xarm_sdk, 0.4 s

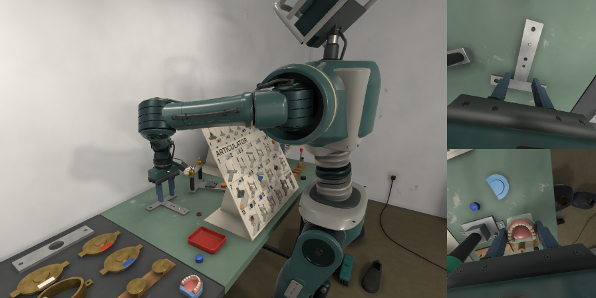R 299 -446 83, -1 -1 -100, -5 -100 1, 58. L 517 205 42, -1 0 -100, 3 100 0, 45. Base. Camera -141 768 510, 54 -78 -32, -82 -57 -1
right.set_servo_cartesian([299.4, -446.0, 83.0, 179.7, 0.3, -2.9])
right.set_gripper_position(449)
left.set_servo_cartesian([517.1, 204.5, 42.4, 179.9, -0.4, 178.4])
left.set_gripper_position(346)
base.move(0.0, 0.0, 0.0)

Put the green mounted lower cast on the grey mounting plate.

right.set_servo_cartesian([357.7, -381.7, 137.5, 179.7, 0.6, 31.9])
right.set_gripper_position(372)
left.set_servo_cartesian([517.2, 204.8, 42.1, 179.9, -0.3, 178.5])
base.move(-0.1, 0.2, 0.0)
